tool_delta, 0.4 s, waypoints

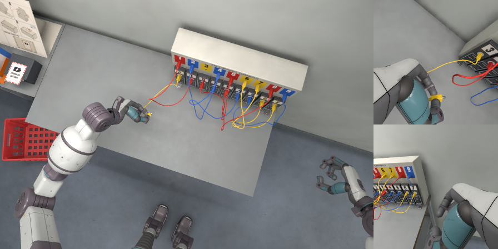R 496 1023 -25, -57 80 17, 38 7 92, 13, tips 24 35 133, 26 82 135, 9 55 93. L -178 1121 211, 77 59 -24, 31 -68 -67, 1, tips 26 -41 133, 27 -69 136, 9 -56 78. Base. Camera 1286, -1 99 15, 100 1 0

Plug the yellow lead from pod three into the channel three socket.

R500500500500500500501t500500500i500501500m499500500 L506509506503508487499t502491497i501508496m500500500 B500500500
